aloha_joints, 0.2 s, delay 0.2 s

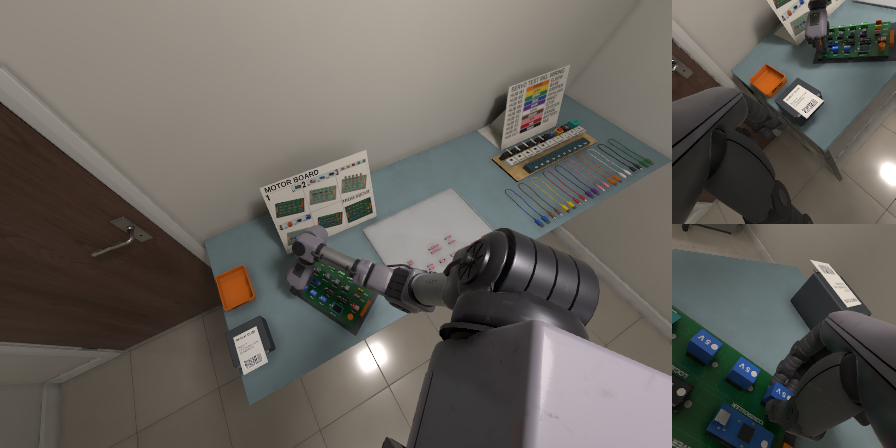R joints 6 10 80 49 -84 -90, 401 -235 43, 1 3 -100, 10 99 3, 10, tips 16 34 124, 22 59 125, 5 59 124, -12 43 56, -28 40 50. L joints 3 47 139 74 -100 -6, 346 279 369, -23 8 -97, -55 81 20, 96, tips 15 12 123, 26 -105 124, 5 -106 125, -16 -106 122, -40 -102 103. Torso joints 660. Base. Head -64 60. Camera 189 -60 936, 22 -45 -87, -90 -44 0
[0.060, 0.814, 2.430, 1.294, -1.746, -0.100, 1.00, 0.015, 0.012, 0.123, 0.026, -0.105, 0.124, 0.005, -0.106, 0.125, -0.016, -0.106, 0.122, -0.040, -0.102, 0.103, 0.097, 0.173, 1.395, 0.849, -1.464, -1.572, 0.10, 0.016, 0.034, 0.124, 0.022, 0.059, 0.125, 0.005, 0.059, 0.124, -0.012, 0.043, 0.056, -0.028, 0.040, 0.050, 0.660, 0.000, 0.000, 0.000, -1.118, 1.049]

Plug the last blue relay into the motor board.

[0.062, 0.814, 2.431, 1.296, -1.747, -0.098, 1.00, 0.015, 0.012, 0.123, 0.026, -0.105, 0.124, 0.005, -0.106, 0.125, -0.016, -0.106, 0.122, -0.040, -0.102, 0.103, 0.090, 0.177, 1.417, 0.851, -1.476, -1.557, 0.00, 0.019, 0.062, 0.112, 0.021, 0.044, 0.119, 0.005, 0.046, 0.118, -0.012, 0.043, 0.056, -0.027, 0.040, 0.051, 0.660, 0.000, 0.000, 0.000, -1.117, 1.049]
